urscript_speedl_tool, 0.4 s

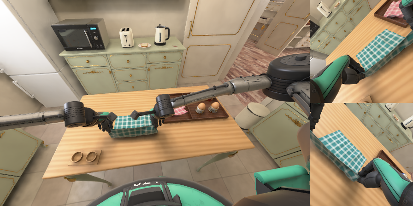R 4 469 274, 6 97 -21, -26 22 94, 0, tips 13 43 125, 24 48 125, 4 50 126, -12 47 122, -28 49 109. L -223 465 247, 0 98 -21, -1 -21 -98, 0, tips 15 -45 124, 22 -53 126, 4 -49 125, -13 -47 121, -27 -49 109. Base. Head -8 46. Camera 569, 0 74 68, 100 0 0

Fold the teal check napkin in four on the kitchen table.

speedl(in_tool([-0.009, 0.086, 0.055, -0.07, 0.00, 0.00]), a=5) # right
rq_move(255) # right
set_thumb([0.000, 0.000, 0.000]) # right
set_index([0.000, 0.000, 0.000]) # right
set_middle([0.000, 0.000, 0.000]) # right
set_ring([0.000, 0.000, 0.000]) # right
set_little([0.000, 0.000, 0.000]) # right
speedl(in_tool([-0.010, -0.087, 0.055, 0.06, 0.00, 0.00]), a=5) # left
rq_move(255) # left
set_thumb([0.000, 0.000, 0.000]) # left
set_index([0.000, 0.000, 0.000]) # left
set_middle([0.000, 0.000, 0.000]) # left
set_ring([0.000, 0.000, 0.000]) # left
set_little([0.000, 0.000, 0.000]) # left
set_base([0.000, 0.000, 0.000])
set_head([0.00, 0.00])
